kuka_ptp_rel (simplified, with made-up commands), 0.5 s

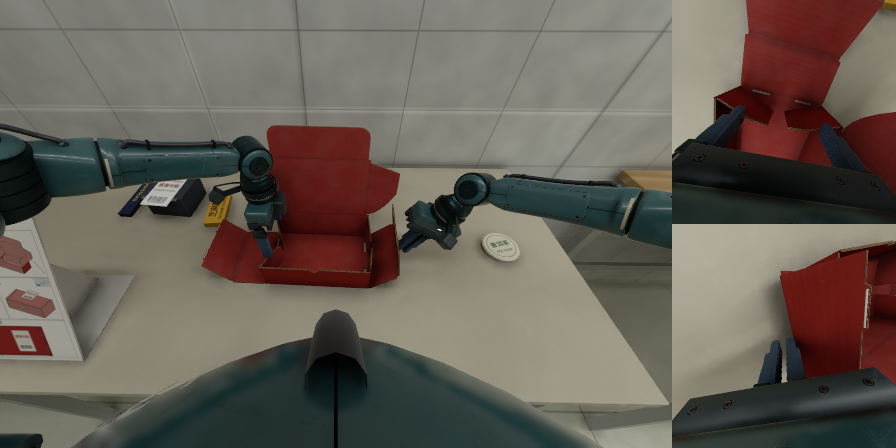R joints 76 45 -102 86 107 -49 33, 496 -163 61, 4 48 -88, 5 88 48, 8. L joints 87 30 -108 82 90 -70 -39, 512 150 89, 0 -1 -100, 100 -3 0, 103. Torso joints 444. Base. Head 0 48. Camera 106 -1 570, 67 0 -74, 0 -100 0

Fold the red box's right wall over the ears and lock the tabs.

R: PTP_REL {A1 -1.21, A2 0.33, A3 2.71, A4 0.15, A5 3.25, A6 0.40, A7 -2.52}
R: GRIP(21.9)
L: GRIP(103.8)
